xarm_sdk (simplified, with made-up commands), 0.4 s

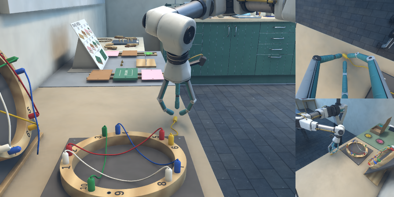R 390 -411 805, -7 -41 -91, 15 90 -42, 21, tips 0 -17 200, 14 8 199, -15 9 199. Base. Camera 506 465 1145, -2 -95 -32, -100 3 0
arm.set_servo_cartesian([390.3, -411.2, 805.5, -155.2, 0.1, 170.6])
arm.set_gripper_position(101)
arm.move_thumb(0.0, -17.0, 199.7)
arm.move_index(14.2, 8.1, 199.3)
arm.move_middle(-14.7, 8.8, 199.3)
base.move(0.0, 0.0, 0.0)

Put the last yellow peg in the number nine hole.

arm.set_servo_cartesian([391.0, -411.1, 804.3, -155.2, 0.0, 170.6])
arm.set_gripper_position(109)
arm.move_thumb(0.0, -18.2, 199.3)
arm.move_index(15.6, 8.6, 199.8)
arm.move_middle(-15.0, 9.1, 199.7)
base.move(0.1, -0.2, 0.0)
